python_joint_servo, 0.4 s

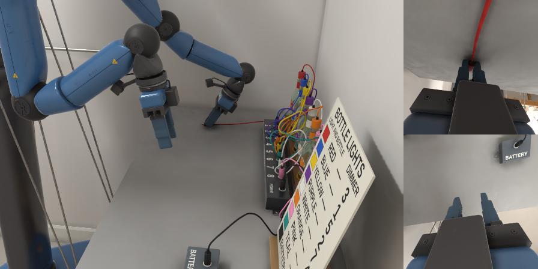R joints 7 -4 132 2 -114 -6, 415 -251 232, 24 0 -97, 0 -100 0, 41. L joints 15 34 32 -6 -96 -12, 460 342 17, -51 -2 -86, 4 -100 0, 12. Torso joints 766. Base. Camera 586 -1146 675, -9 90 -43, 99 12 3
right.servo_j([0.124, -0.075, 2.298, 0.030, -1.985, -0.107])
right.gripper.move(0.041)
left.servo_j([0.260, 0.601, 0.553, -0.113, -1.678, -0.203])
left.gripper.move(0.012)
torso.move(0.766)
base.move(0.000, 0.000, 0.000)

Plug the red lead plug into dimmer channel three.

left.servo_j([0.235, 0.443, 1.015, -0.117, -1.873, -0.276])
left.gripper.move(0.000)
